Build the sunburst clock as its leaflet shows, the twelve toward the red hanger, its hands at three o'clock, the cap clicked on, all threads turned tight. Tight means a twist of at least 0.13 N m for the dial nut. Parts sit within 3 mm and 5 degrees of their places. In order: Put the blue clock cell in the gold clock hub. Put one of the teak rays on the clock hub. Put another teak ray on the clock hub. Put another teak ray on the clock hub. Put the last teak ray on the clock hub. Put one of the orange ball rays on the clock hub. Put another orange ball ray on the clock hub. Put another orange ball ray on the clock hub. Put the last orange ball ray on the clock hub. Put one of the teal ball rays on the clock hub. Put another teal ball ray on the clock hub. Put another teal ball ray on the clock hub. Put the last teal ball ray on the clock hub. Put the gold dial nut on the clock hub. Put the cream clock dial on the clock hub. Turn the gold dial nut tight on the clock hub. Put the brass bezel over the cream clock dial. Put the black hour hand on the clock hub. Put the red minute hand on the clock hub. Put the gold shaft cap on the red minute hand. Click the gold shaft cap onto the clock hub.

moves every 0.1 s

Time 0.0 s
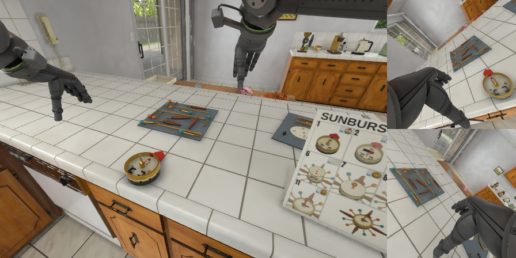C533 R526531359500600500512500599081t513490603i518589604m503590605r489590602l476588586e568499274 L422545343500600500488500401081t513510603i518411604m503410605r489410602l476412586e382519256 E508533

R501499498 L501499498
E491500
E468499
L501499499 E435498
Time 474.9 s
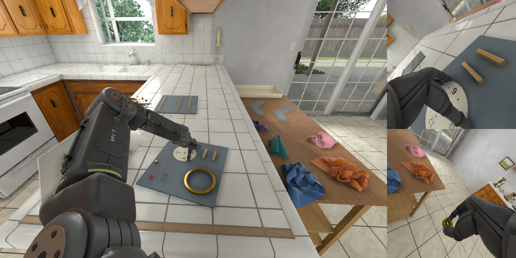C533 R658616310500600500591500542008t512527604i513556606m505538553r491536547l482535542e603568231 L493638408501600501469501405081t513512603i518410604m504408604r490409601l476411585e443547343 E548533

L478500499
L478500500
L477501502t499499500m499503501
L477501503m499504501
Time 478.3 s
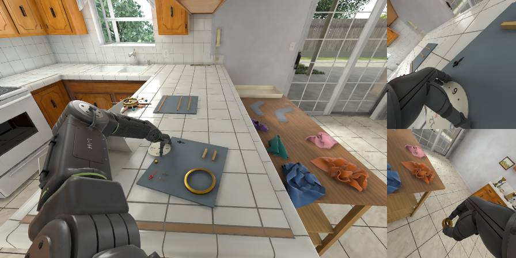C533 R658616310500600500591500542008t513526604i513556606m505538553r491536547l482535542e603568231 L459638417501600502469502405081t513511603i518410604m504409605r490409601l476411585e426552337 E548533

hold
hold
L499499498500500500500
Lm498505501
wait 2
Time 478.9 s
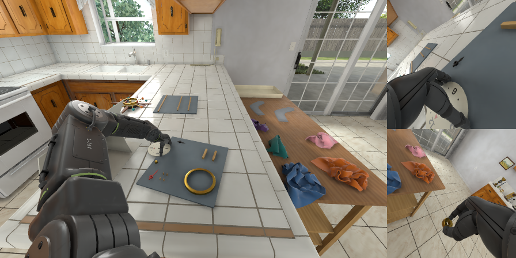C533 R658616310500600500591500542008t513526604i513556606m505538553r491536547l482535542e603568231 L459637417501600502469502405081t513511603i518410604m502409605r490409601l476411585e426552337 E548533

L500499498
Lm500504501
Lt499497501
hold
Lt499501499i500497498m500501499r500497498l500497498
Lt499507495i500488494m500495496r500492495l500492494
Lt502513490i500487492m500490492r500486491l499488490
Lt499517487i500483488m500481485r500485490l498488488
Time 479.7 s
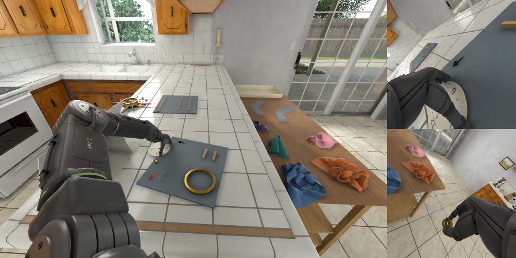C533 R658616310500600500591500542008t513526604i513556606m505538553r491536547l482535542e604568231 L459638417500600501469501405081t512515601i518405602m503407603r490404598l476407582e426552337 E548533

Lt502514490i500488491m501484489r500490493
Lt498508494i500491492m501489493r500493494
Li500496495
Lt499501499m500499500l499497497
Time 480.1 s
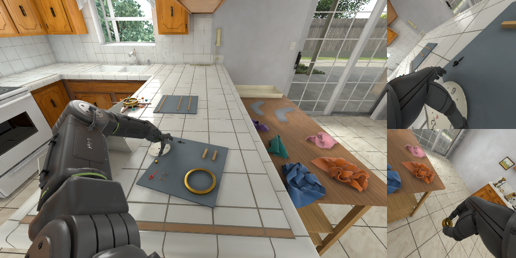C533 R658615310500600500591500542008t513526604i513556606m505538553r491536547l482535542e604568231 L459638416501600501469501405081t513531590i518390591m503389590r490390588l475398574e427552337 E548533

Lt500500499
Lt500500499l499497496
hold
hold
